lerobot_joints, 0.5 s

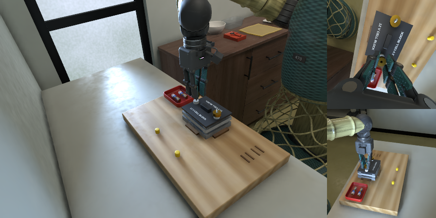R joints 118 19 72 95 -64 -80 -33, 718 71 139, 1 0 -100, 98 22 1, 20. Torso joints 479. Camera 982 591 504, -22 -77 -60, -93 35 -11
{"j1.pos": 118.4, "j2.pos": 19.4, "j3.pos": 71.5, "j4.pos": 95.2, "j5.pos": -64.1, "j6.pos": -80.1, "j7.pos": -33.3, "grip.pos": 17, "t1.pos": 478.7}

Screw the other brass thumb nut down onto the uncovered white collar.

{"j1.pos": 113.1, "j2.pos": 20.6, "j3.pos": 77.5, "j4.pos": 95.6, "j5.pos": -69.2, "j6.pos": -84.4, "j7.pos": -83.9, "grip.pos": 0, "t1.pos": 478.2}
